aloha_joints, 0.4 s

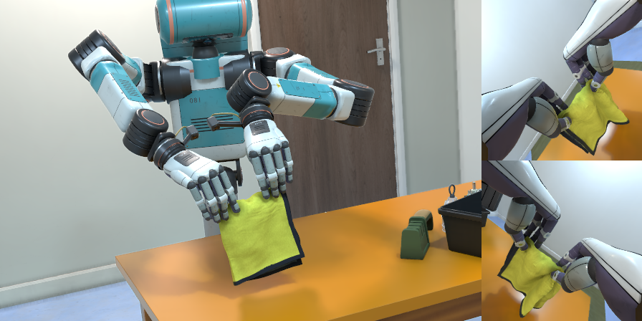R joints 116 9 -146 62 -151 -18 -62, 731 27 173, 6 38 -92, 80 53 27, 0, tips 23 43 122, 25 61 123, 4 49 124, -13 48 120, -28 50 106. L joints 82 27 -68 86 34 -82 51, 701 107 193, 15 14 -98, -99 -2 -15, 8, tips 15 -33 123, 21 -60 122, 3 -54 124, -12 -48 120, -28 -50 106. Torso joints 314. Camera 1951 49 507, -98 1 -20, 3 99 -10
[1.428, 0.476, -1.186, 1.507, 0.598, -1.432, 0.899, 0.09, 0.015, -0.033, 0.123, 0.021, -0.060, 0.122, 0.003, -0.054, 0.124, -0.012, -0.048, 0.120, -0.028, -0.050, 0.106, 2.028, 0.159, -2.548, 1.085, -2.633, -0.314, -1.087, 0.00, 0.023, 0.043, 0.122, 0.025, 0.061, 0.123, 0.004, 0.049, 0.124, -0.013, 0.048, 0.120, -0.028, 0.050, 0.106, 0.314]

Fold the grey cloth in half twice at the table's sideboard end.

[1.445, 0.437, -1.199, 1.455, 0.550, -1.467, 0.941, 0.00, 0.015, -0.036, 0.122, 0.021, -0.055, 0.121, 0.004, -0.051, 0.123, -0.012, -0.048, 0.120, -0.028, -0.050, 0.106, 1.965, 0.126, -2.549, 0.918, -2.651, -0.452, -1.102, 0.00, 0.022, 0.081, 0.096, 0.019, 0.037, 0.113, 0.005, 0.035, 0.116, -0.013, 0.048, 0.120, -0.028, 0.051, 0.107, 0.312]
